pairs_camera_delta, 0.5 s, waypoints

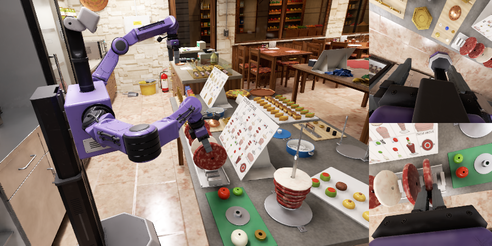R 103 110 994, 39 82 43, 15 41 -90, 14. L -67 -398 1431, 6 91 42, 39 37 -85, 94. Base. Camera 693, -6 -91 -42

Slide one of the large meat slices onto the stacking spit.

R: position x=+19 y=-120 z=-71 rotation rx=-9.3 ry=-1.1 rz=-5.8 grip=-14 | L: position x=+0 y=+0 z=+0 | base forward=+0 left=+0 turn_left=+0.0
